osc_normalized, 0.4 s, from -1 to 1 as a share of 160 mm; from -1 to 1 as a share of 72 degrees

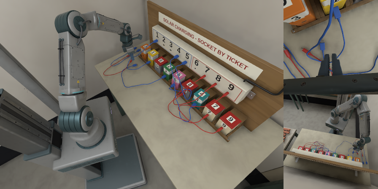R 393 473 103, 9 -1 -100, 3 -100 1, 6. Base. Camera 314 -368 784, 7 60 -80, 96 -25 -10

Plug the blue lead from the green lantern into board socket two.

[0.044, 0.149, -0.216, 0.001, 0.003, -0.018, 0.86, 0.000, 0.000, 0.000]
